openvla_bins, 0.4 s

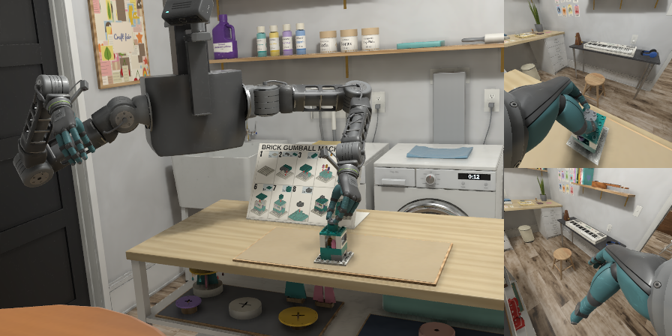R -439 -41 1512, 48 85 21, 6 21 -98, 96, tips 15 -12 123, 21 106 124, 4 106 125, -13 107 122. L 236 145 1656, -45 89 3, -33 -20 92, 15, tips 15 -27 125, 15 -70 126, 6 -44 68, -10 -41 60. Base. Camera 645, -7 -97 -21

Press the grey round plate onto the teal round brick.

128 128 128 128 128 128 255 128 128 128 128 128 128 128 128 128 128 128 128 128 129 127 128 128 128 0 128 128 128 128 128 128 128 128 128 128 128 128 128 128 128
